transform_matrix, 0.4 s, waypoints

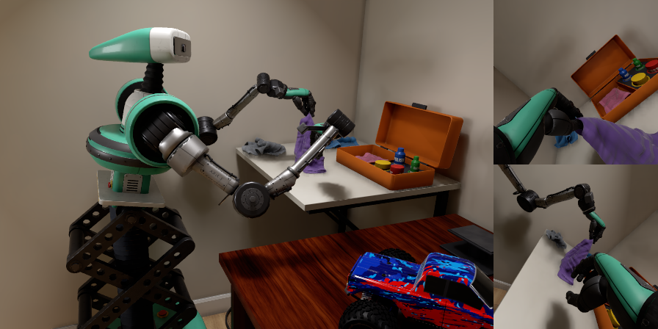R 567 -165 128, 14 40 -90, 20 88 43, 27, tips 15 26 124, 21 68 125, 4 68 125, -13 69 121, -28 71 109. L 676 89 198, 49 -1 -87, -87 12 -48, 0, tips 14 -39 126, 22 -54 127, 3 -53 127, -12 -47 122, -28 -49 109. Base. Camera -102 -1298 498, 33 89 -31, 94 -35 1
right matrix: -0.971 0.196 0.136 0.567 0.235 0.884 0.405 -0.165 -0.041 0.425 -0.904 0.128; gripper: 0.027; thumb: 0.015 0.026 0.124; index: 0.021 0.068 0.125; middle: 0.004 0.068 0.125; ring: -0.013 0.069 0.121; little: -0.028 0.071 0.109
left matrix: -0.112 -0.867 0.486 0.676 -0.992 0.124 -0.008 0.089 -0.054 -0.483 -0.874 0.198; gripper: 0.000; thumb: 0.014 -0.039 0.126; index: 0.022 -0.054 0.127; middle: 0.003 -0.053 0.127; ring: -0.012 -0.047 0.122; little: -0.028 -0.049 0.109
base: 0.000 0.000 0.000

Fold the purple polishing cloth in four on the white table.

right matrix: -0.963 0.226 0.145 0.568 0.262 0.909 0.325 -0.154 -0.058 0.351 -0.935 0.120
left matrix: -0.099 -0.897 0.430 0.713 -0.994 0.108 -0.003 0.116 -0.044 -0.428 -0.903 0.161; thumb: 0.015 -0.055 0.121; index: 0.020 -0.042 0.122; middle: 0.004 -0.048 0.124
